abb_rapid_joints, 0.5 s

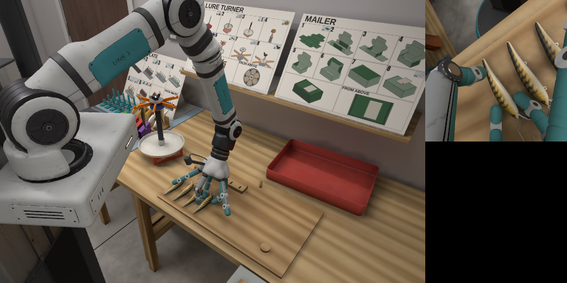R joints -45 60 101 -7 49 -5, 341 246 857, -28 -41 -87, 49 72 -50, 52, tips 0 -34 147, 113 -37 129, 20 28 147, -20 28 146, -112 -37 130. Torso joints 835. Base. Camera 420 -452 1561, -6 83 -56, 100 7 -1
MoveAbsJ [-44.7,59.9,101.0,-7.1,48.8,-5.0], vmax, fine, tool0;
g_MoveTo 52.2;
Set_thumb [0.0,-34.0,147.0];
Set_index [112.5,-36.9,129.4];
Set_middle [20.1,27.5,146.9];
Set_ring [-20.2,27.7,146.3];
Set_little [-111.8,-36.6,130.1];
Set_torso [835.4];
Set_base [0.0,0.0,0.0];

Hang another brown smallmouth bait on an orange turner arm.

MoveAbsJ [-44.8,60.5,100.4,-7.0,48.6,-5.0], vmax, fine, tool0;
g_MoveTo 39.8;
Set_thumb [0.0,-26.0,147.0];
Set_index [113.2,-36.4,128.9];
Set_middle [15.2,22.0,146.6];
Set_ring [-16.0,22.5,147.2];
Set_little [-113.3,-37.1,129.4];
Set_base [0.0,0.1,0.0];
